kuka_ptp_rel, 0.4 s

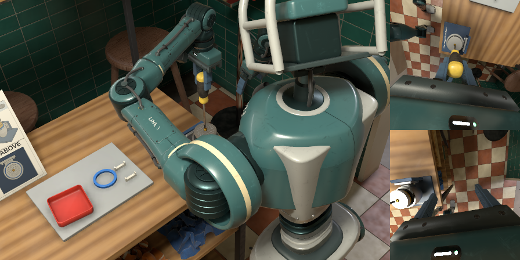R joints 31 56 -30 117 -123 94 35, 447 -299 194, 28 3 -96, 8 -100 0, 90. L joints 91 -4 -79 74 88 -102 -14, 436 -92 314, -1 2 -100, 100 -4 -1, 29. Torso joints 483. Base. Camera -403 612 1172, 57 -45 -69, -66 -75 -5

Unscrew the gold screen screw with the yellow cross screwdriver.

R: PTP_REL {A1 0.12, A2 0.01, A3 0.05, A4 0.08, A5 0.11, A6 0.17, A7 0.04}
L: PTP_REL {A1 0.60, A2 0.72, A3 -0.61, A4 1.17, A5 0.49, A6 1.10, A7 -46.72}
L: GRIP(0.0)
SET_torso({t1 -1.1})
